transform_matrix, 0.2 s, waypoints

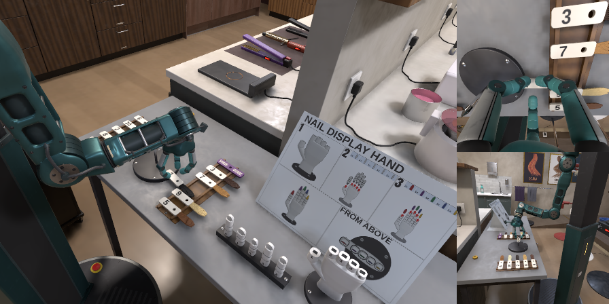R 283 262 49, -4 2 -100, 39 -92 -4, 26, tips 0 -14 152, 12 7 152, -32 18 153. Base. Camera 495 -368 701, -8 75 -66, 98 17 8
matrix: 0.918 0.393 -0.045 0.283 0.395 -0.919 0.024 0.262 -0.032 -0.040 -0.999 0.049; gripper: 0.026; thumb: 0.000 -0.014 0.152; index: 0.012 0.007 0.152; middle: -0.032 0.018 0.153
base: 0.000 0.000 0.000

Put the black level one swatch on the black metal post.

matrix: 0.919 0.394 -0.036 0.282 0.395 -0.918 0.031 0.263 -0.021 -0.043 -0.999 0.027; thumb: 0.000 -0.013 0.152
